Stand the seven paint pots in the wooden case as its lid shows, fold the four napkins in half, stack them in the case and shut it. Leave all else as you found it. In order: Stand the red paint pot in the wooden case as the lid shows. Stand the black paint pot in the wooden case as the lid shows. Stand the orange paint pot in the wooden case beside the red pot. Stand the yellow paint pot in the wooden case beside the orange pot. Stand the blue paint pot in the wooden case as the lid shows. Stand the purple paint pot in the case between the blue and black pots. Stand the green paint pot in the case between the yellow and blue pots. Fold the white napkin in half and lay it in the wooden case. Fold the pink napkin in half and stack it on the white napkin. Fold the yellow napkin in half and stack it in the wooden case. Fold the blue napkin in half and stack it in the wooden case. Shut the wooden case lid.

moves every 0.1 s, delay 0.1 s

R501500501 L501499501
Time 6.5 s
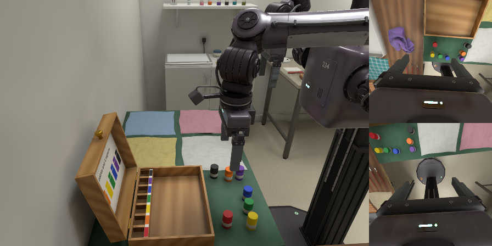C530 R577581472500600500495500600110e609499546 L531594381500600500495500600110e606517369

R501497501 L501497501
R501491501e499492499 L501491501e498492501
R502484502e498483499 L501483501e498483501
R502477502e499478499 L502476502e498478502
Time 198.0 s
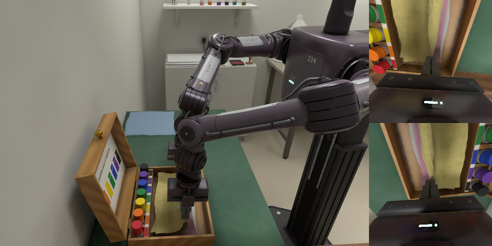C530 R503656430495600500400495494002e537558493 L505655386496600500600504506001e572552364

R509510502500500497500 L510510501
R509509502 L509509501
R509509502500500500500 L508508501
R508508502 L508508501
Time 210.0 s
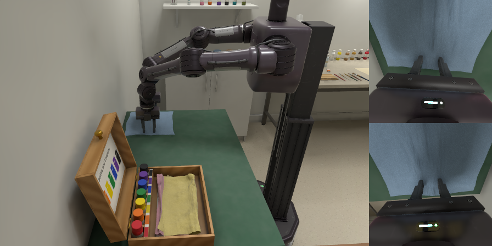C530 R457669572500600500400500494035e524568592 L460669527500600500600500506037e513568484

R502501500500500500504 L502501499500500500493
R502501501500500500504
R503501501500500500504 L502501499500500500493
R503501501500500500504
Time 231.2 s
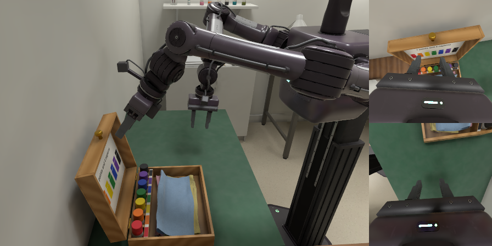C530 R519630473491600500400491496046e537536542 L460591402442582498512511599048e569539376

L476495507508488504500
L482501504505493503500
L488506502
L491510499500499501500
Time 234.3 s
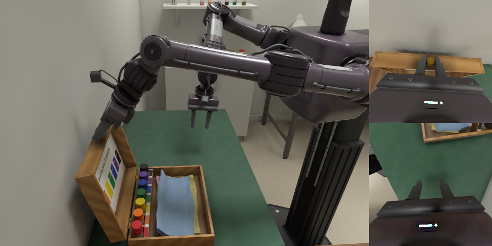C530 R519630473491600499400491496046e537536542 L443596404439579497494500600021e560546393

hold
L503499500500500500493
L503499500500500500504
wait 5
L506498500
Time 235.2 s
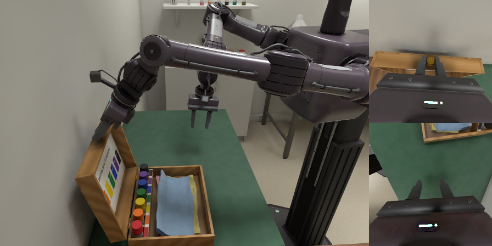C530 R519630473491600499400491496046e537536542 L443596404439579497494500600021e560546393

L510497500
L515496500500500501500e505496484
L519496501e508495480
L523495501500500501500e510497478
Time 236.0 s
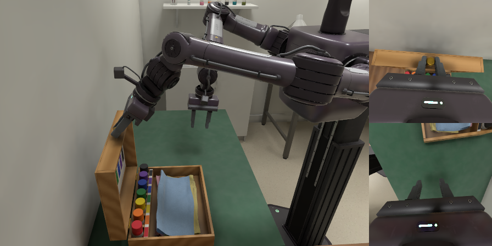C530 R519630473491600499400491496046e537536542 L458594405436577496494500600021e568543376

L529500501500501501500
L529501501
L529502500500500501500
L528504500
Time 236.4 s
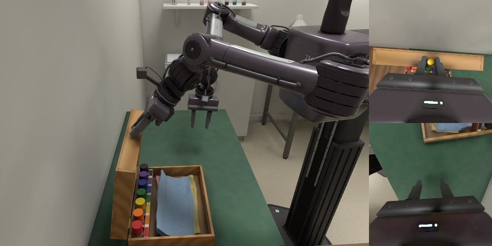C530 R519630473491600499400491496046e537536542 L470594406435576496495500600021e575544366

L528505500500500501500e513502486
L528506500500500501500e513501487
L527507500500500501500
L526508500500500501500
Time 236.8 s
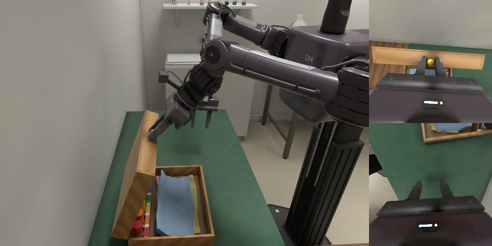C530 R519630473491600499400491497046e537536542 L482597407433574497495500600021e582545359

L526509500500500501500
L526511500500500501500
L526512500500499501500
L525513499499499502500
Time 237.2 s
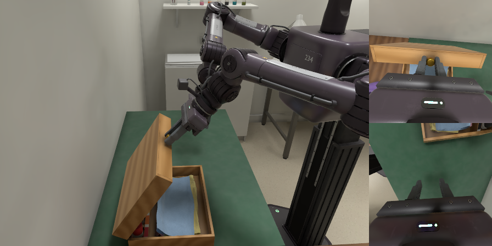C530 R519630473491600499400491496046e537536542 L493602407432573497495500600021e588548353

L524514499
L523515500500500501500e510505493
L522516500500500501500
L522518500500500501500
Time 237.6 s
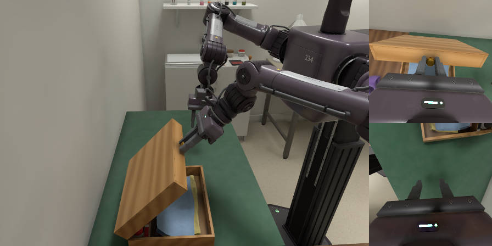C530 R519630473491600499400491496046e537536542 L503609408430571496495500600021e593551349

L521519500500500501500
L520520500500500501500
L518520500499500502500
L518521500
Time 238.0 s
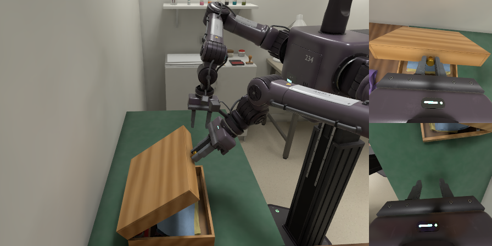C530 R519630473491600499400491496046e537536542 L512618408428570496495500600021e598555346

L517522500500500501500
L516523500500500501500e509508496
L514524500500500502500
L513524500
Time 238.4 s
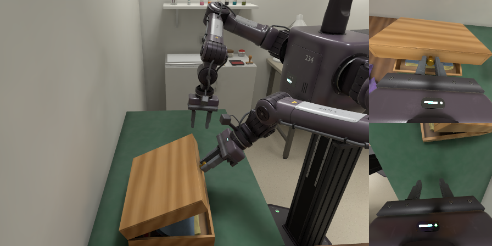C530 R519630473491600499400491496046e537536542 L518628408427568496495500600021e602560344

L512525500500500501500
L510524500
L509523500499499501500
L507519500
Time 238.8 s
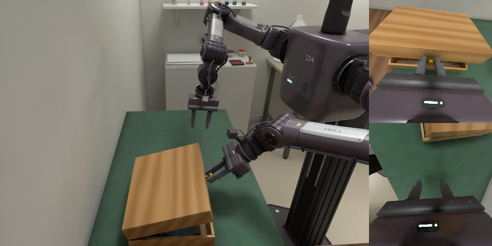C530 R519630473491600500400491496046e537536542 L523638408425567496495500600021e607565342

L505516500500500501500
L504512500
L503509499e497500502
hold
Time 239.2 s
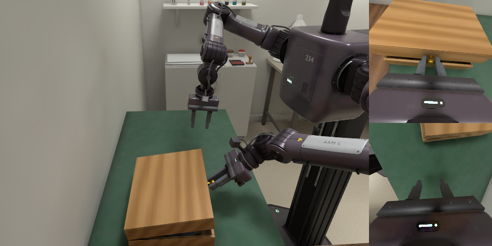C530 R519630473491600500400491496046e537536542 L525645409425566496494500600021e608568342

hold
hold
L502503499
L502506500499500501500
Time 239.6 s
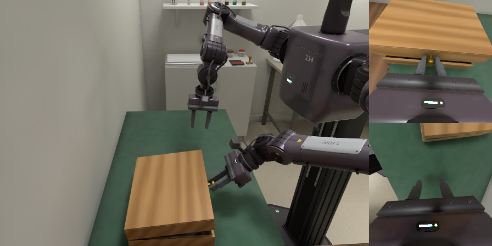C530 R519630473491600499400491496046e537536542 L525646409425566496495500600021e607567343

L502508500
L502507500
L502507500
L502508499500500501500e500507501
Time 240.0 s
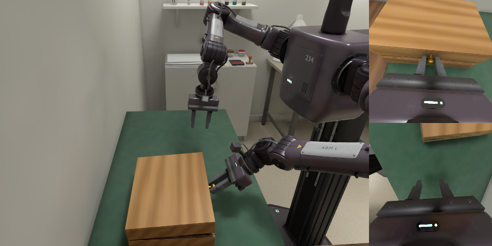C530 R519630473491600500400491496046e537536542 L525649409424565496494500600021e606568343

L502508500e500508501
L502507500e499506501
L502507500e498507502
L502507500e497505502
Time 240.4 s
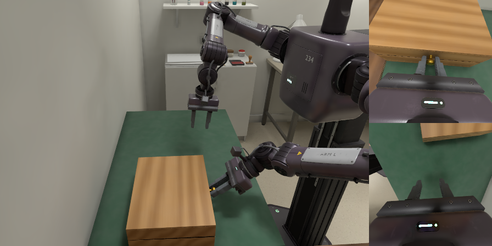C530 R519630473491600500400491496046e537536542 L526653409424564496495500600021e606571343

hold
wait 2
L502503500500500499525
hold
hold
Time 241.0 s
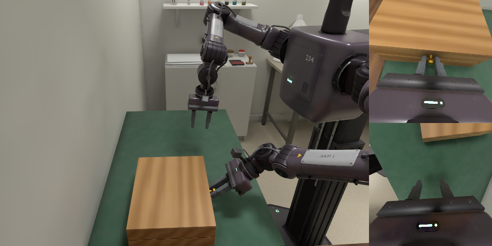C530 R519630473491600499400491496046e537536542 L526654409423564496494500600021e606572344

hold
L501501500500500500500
hold
L501499501
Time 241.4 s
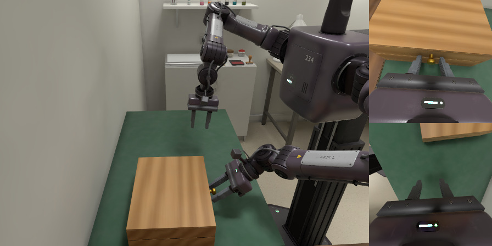C530 R519630473491600500400491496046e537536542 L526654408424564496494500600046e606572344

hold
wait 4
L500500502
hold
hold
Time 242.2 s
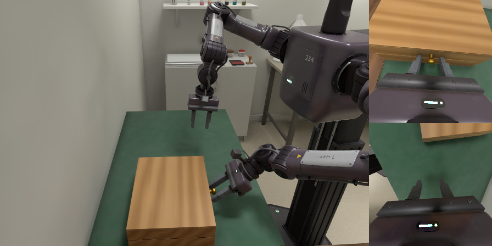C530 R519630473491600500400491496046e537536542 L526655409424564496494500600046e605572344

L501499500
hold
L503497501
L508494501500500499500
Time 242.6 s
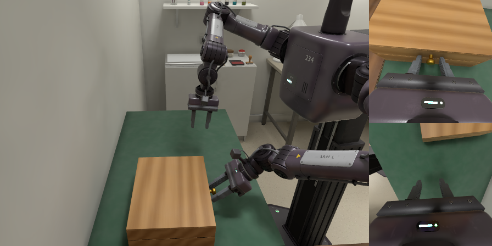C530 R519630473491600500400491496046e537536542 L526654408424564496494500600046e605572344

L512491501500500497500
L513489501500500496500
L515487502500500494500
L516486502500500493500
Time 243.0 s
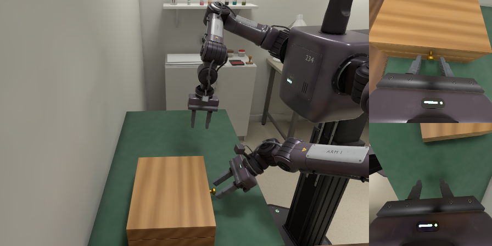C530 R519630473491600500400491496046e537536542 L530650409427568496495500600046e610571342

L516485502500500492500
L516484501500500490500
L516483500500500489500
L515482500500500488500
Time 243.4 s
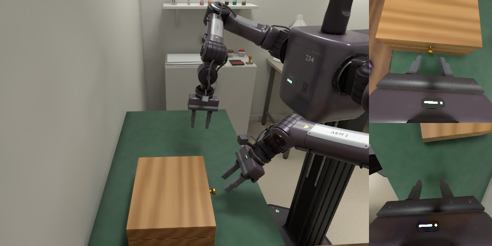C530 R519630473491600500400491496046e537536542 L537643409436577497495500600046e611568342

L514482500500500487500e480484506
L513482500500499487500
L512483501500499488500
L511484501500500489500
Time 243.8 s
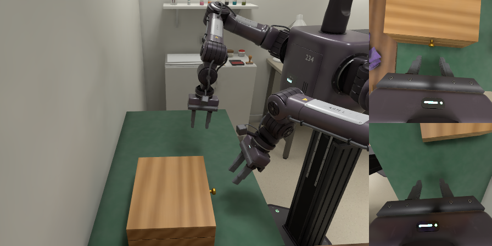C530 R519630473491600500400491496046e537536542 L543636409451587497495500600046e604562343

L509485501500500489500e491482506
Re500500498 L507487501500500490500e491481505
R501499501 L505490500500500493500e495488503
L503495501
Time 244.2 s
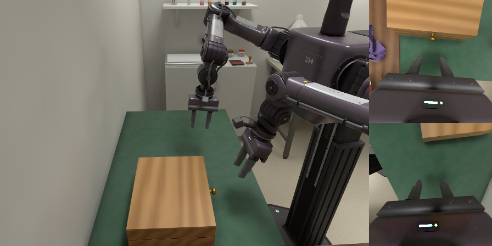C530 R519629473491600499400491496046e537536542 L546629409465594498495501600046e601556345

hold
hold
hold
hold
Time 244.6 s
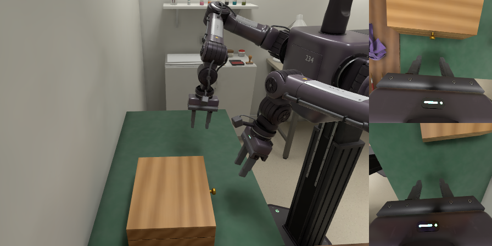C530 R519630473491600500400491496046e537536541 L546629409466594498495500600046e600554345

hold
hold
hold
hold
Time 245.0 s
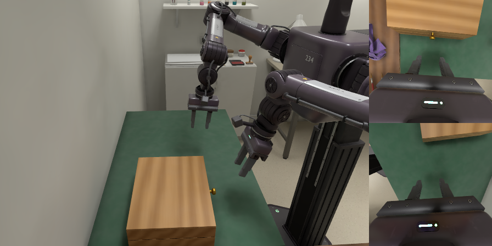C530 R519630473491600500400491496046e537536541 L546629409466594498495500600046e600554345

done
